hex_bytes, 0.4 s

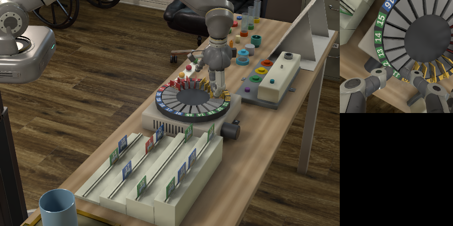R 154 934 1616, 0 100 5, -21 -5 98, 11, tips 0 -18 176, 30 124 157, 0 16 178, -30 121 160. Base. Camera 1104, 0 54 84, 100 0 0

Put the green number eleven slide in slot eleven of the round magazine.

9CE62D7E583081A472EC88008008008008008008008008008007FF802800800800
